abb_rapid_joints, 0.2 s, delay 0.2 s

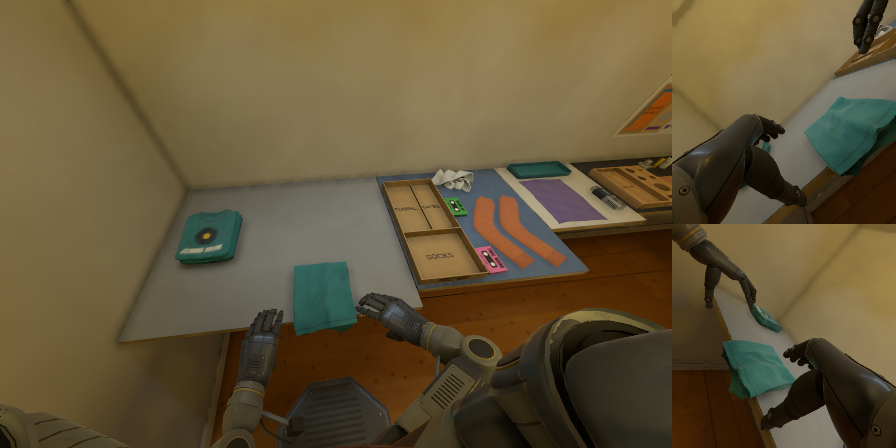R joints 72 -37 -10 117 58 -102 -108, 283 -138 124, 37 34 -87, 59 63 50, 95, tips 15 -8 124, 21 102 126, 4 102 125, -12 102 122, -27 98 106. L joints -22 -54 -9 115 57 24 -62, 287 123 113, 59 -4 -81, -79 21 -58, 94, tips 15 8 124, 21 -101 126, 4 -101 125, -13 -102 121, -28 -99 105. Torso joints 682. Base. Camera 107 -8 740, 65 -9 -76, -14 -99 0
T_ROB_R: MoveAbsJ [71.7,-37.0,-10.0,117.4,57.9,-102.4,-107.7], vmax, fine, tool0;
T_ROB_R: g_MoveTo 94.7;
T_ROB_R: Set_thumb [15.1,-8.0,124.3];
T_ROB_R: Set_index [21.1,101.6,125.6];
T_ROB_R: Set_middle [3.9,101.8,125.2];
T_ROB_R: Set_ring [-12.5,102.1,121.6];
T_ROB_R: Set_little [-27.3,97.7,105.7];
T_ROB_L: MoveAbsJ [-22.5,-54.1,-9.0,114.7,56.7,23.6,-61.5], vmax, fine, tool0;
T_ROB_L: g_MoveTo 93.8;
T_ROB_L: Set_thumb [14.8,7.7,123.9];
T_ROB_L: Set_index [21.1,-100.9,125.8];
T_ROB_L: Set_middle [3.8,-101.2,125.5];
T_ROB_L: Set_ring [-12.8,-101.6,121.2];
T_ROB_L: Set_little [-27.7,-99.1,105.1];
Set_torso [682.2];
Set_base [0.0,0.0,0.0];

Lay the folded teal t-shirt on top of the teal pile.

T_ROB_R: MoveAbsJ [72.8,-41.0,0.4,107.9,69.8,-100.6,-112.4], vmax, fine, tool0;
T_ROB_R: Set_thumb [15.1,-8.1,124.6];
T_ROB_R: Set_index [21.2,101.6,125.8];
T_ROB_R: Set_middle [4.2,102.2,125.2];
T_ROB_R: Set_ring [-12.5,102.4,121.3];
T_ROB_R: Set_little [-27.4,101.3,103.9];
T_ROB_L: MoveAbsJ [-26.2,-46.6,-18.1,97.4,47.5,49.0,-50.3], vmax, fine, tool0;
T_ROB_L: Set_thumb [14.8,7.8,123.9];
T_ROB_L: Set_index [21.1,-100.1,125.6];
T_ROB_L: Set_middle [3.9,-100.8,125.4];
T_ROB_L: Set_ring [-12.8,-101.8,121.2];
T_ROB_L: Set_little [-27.6,-101.2,103.9];
Set_base [-0.1,0.0,0.0];
